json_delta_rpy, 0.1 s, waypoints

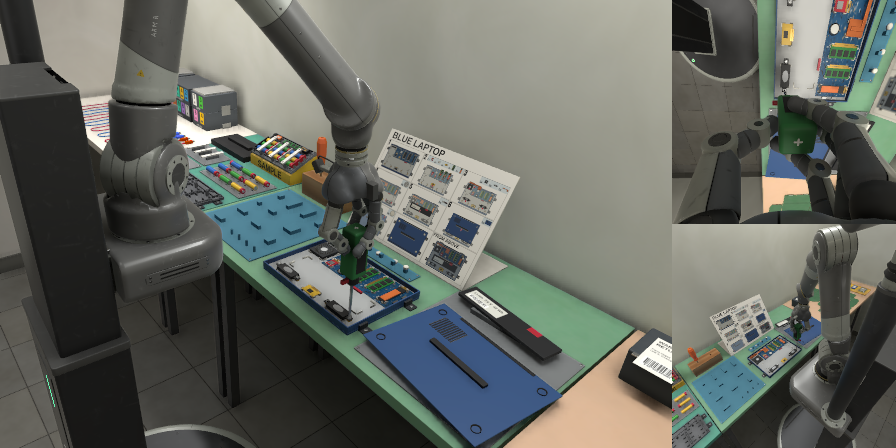R 383 -178 205, 6 0 -100, 100 5 6, 35, tips 0 -17 173, 30 13 175, 0 41 179, -30 -9 170. Base. Camera -225 -868 737, 56 68 -47, 79 -61 5

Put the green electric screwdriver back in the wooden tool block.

{"arm": {"position": {"x": 0.1, "y": -0.5, "z": -0.5}, "rotation": {"roll": 0.1, "pitch": -0.1, "yaw": -1.3}, "grip": 0.13, "thumb": {"thumb_x": 0.0, "thumb_y": 29.6, "thumb_z": -16.3}, "index": {"index_x": 0.0, "index_y": -11.9, "index_z": -5.0}, "middle": {"middle_x": 0.0, "middle_y": -33.1, "middle_z": -8.1}, "ring": {"ring_x": 0.0, "ring_y": -3.3, "ring_z": -1.7}}}
